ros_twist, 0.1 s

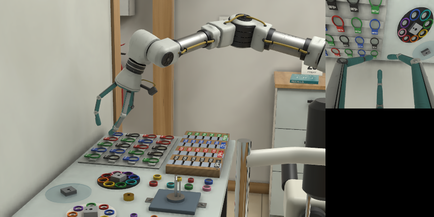R 800 15 128, 41 5 -91, 33 92 20, 50, tips 0 -30 200, 28 16 200, -28 16 200. Base. Camera 244 1353 542, 26 -93 -24, -96 -27 0

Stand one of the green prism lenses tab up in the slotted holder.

twist: {linear: {x: 0.124, y: -0.042, z: -0.110}, angular: {x: 0.08, y: -0.19, z: -0.16}}
gripper: {position: 0.038}
thumb: {thumb_x: 0.000, thumb_y: 0.045, thumb_z: 0.000}
index: {index_x: 0.023, index_y: 0.011, index_z: 0.000}
middle: {middle_x: -0.024, middle_y: 0.010, middle_z: 0.000}
cmd_vel: {linear: {x: 0.000, y: 0.000}, angular: {z: 0.00}}
